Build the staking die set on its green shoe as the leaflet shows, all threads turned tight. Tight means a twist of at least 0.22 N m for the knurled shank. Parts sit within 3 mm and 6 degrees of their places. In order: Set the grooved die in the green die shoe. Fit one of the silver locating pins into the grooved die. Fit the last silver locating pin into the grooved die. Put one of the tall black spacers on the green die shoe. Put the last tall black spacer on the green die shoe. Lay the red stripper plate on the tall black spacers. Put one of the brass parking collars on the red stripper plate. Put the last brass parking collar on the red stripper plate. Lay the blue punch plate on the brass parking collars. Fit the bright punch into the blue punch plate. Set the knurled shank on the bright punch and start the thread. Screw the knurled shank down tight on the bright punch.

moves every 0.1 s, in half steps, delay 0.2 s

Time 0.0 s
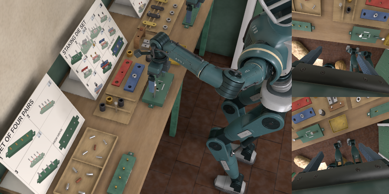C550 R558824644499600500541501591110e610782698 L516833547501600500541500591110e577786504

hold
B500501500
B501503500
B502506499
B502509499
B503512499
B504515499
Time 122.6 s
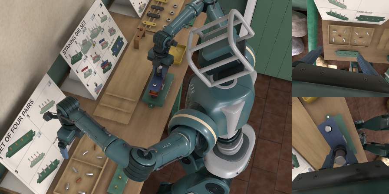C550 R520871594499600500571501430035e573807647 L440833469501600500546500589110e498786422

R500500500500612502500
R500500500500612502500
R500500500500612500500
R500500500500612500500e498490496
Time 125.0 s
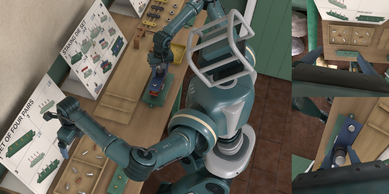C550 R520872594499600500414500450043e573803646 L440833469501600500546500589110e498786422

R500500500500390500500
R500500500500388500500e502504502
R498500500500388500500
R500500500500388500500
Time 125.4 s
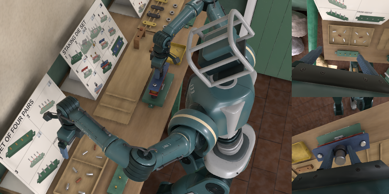C550 R520872594499600500479500402043e573805646 L440833469501600500546500589110e498786422

R500500500500390500500
R500500500500390500500e500506502
R500500500500388500500
R500500500500388500500
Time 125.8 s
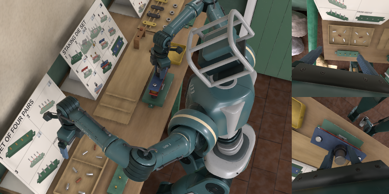C550 R520872594499600500559501419043e573807647 L440833469501600500546500589110e498786422

R500500500500388500500e500502500
R500500500500390500500
R500500500502388500500
R500500500502388500500
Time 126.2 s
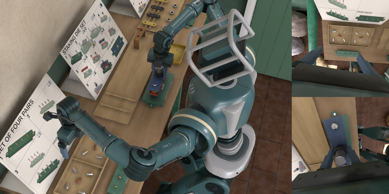C550 R520872594499600500599501489043e573808647 L440833469501600500546500589110e498786422

R500500500500388500500e500504500
R500500500500388498500
R500500500500388500500
R500500500500388500500e500504500
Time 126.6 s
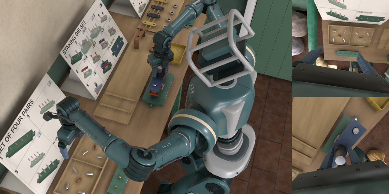C550 R520871594499600500575501566043e573809647 L440833469501600500546500589110e498786422

R500500500502388500500
R500500500502390500500
R500500500500404498473
R500500500500482500500e500500500
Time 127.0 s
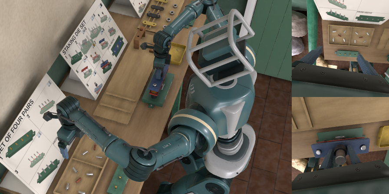C550 R520872594498600501501499600043e573811648 L440833469501600500546500589110e498786422

R500500500500564500500
R500500500500604500500e500490498
R500500500500612500500
R500500500500612500500
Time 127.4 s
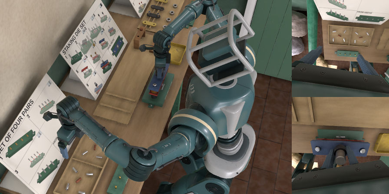C550 R520872594499600501526500597036e573810647 L440833469501600499546500589110e498786422

R500500500500610502500e500492498
R500500500500612502500
R500500500500612500500
R500500500498612500500e500494498
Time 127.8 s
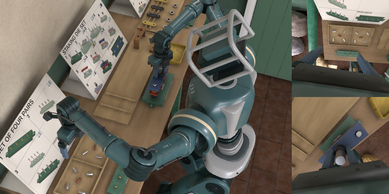C550 R520872594499600501589501546036e573809647 L440833469501600500546500589110e498786422

R500500498500610502500
R500500498500610502500
R500500500500612502500e502490498
R500500500500612502500
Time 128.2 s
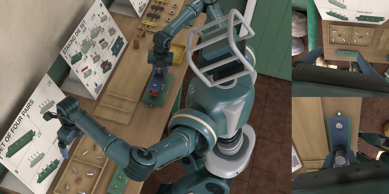C550 R520872594499600501594501465036e573808647 L440833469501600499546500589110e498786422

R500500500500612502500
R498500500500612502500
R498500500500612502500e500490498
R498500500500612502500
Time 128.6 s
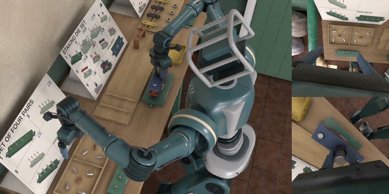C550 R520872594499600500537501407036e573806647 L440833469501600500546500589110e498786422

R500498500500612502500
R500498500500612500500e500488496
R500498500500612500500
R498498500500614500500
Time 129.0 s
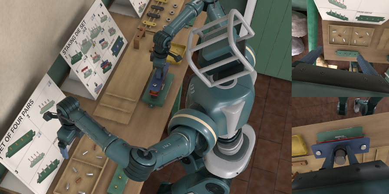C550 R520872594499600500457500410036e573804646 L440833469501600499546500589110e498786422

R500500500500616500500
R500500498500614500500e500488498
R500500500500614500500
R500500500500614500500
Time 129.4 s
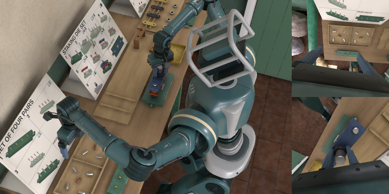C550 R520872594499600500404499472036e573803646 L440833469501600500546500589110e498786422

R500500500500606500500e500488496
R500500500500568502500
hold
R500500500500508500500
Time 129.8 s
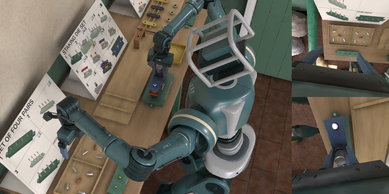C550 R520872594499600501408499539036e573800645 L440833469501600500546500589110e498786422

hold
hold
R500500500500502500520
hold
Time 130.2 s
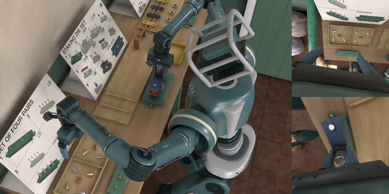C550 R520872594499600501409499541036e573800645 L440833469501600500546500589110e498786422

hold
hold
hold
hold
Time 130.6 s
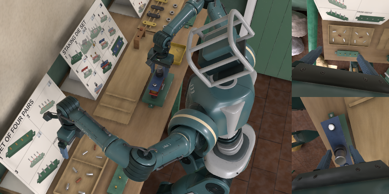C550 R520872594499600501409499542056e573800645 L440833469501600500546500589110e498786422

R500482500
R498460500
R498434500
R494414503
R481412508
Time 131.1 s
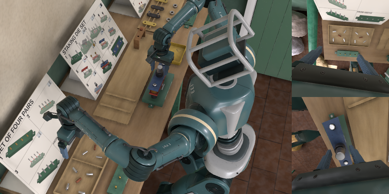C550 R520863594499600501409499542056e575797645 L440833469501600500546500589110e498786422

R467420511
R467440511
R475462508
R486482503
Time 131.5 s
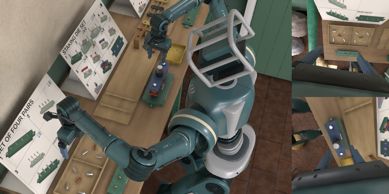C550 R515846596499600500409499542056e574792642 L440833469501600500546500589110e498786422

hold
R500500500
hold
hold
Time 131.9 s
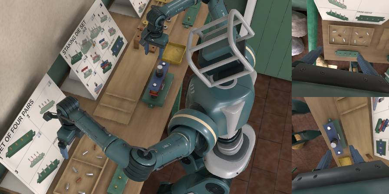C550 R513844596499600500409499542056e573791642 L440833469501600500546500589110e498786422

hold
hold
hold
hold
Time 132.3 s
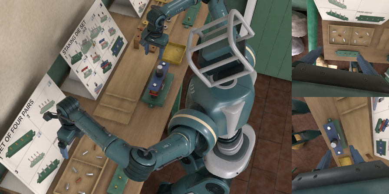C550 R513844596499600500409499542056e574791642 L440833469501600500546500589110e498786422

hold
hold
hold
hold
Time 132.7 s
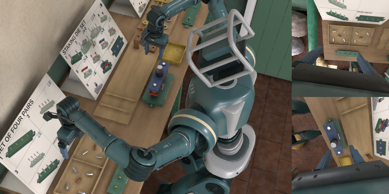C550 R513844596499600500409499542056e574791642 L440833469501600500546500589110e498786422

done
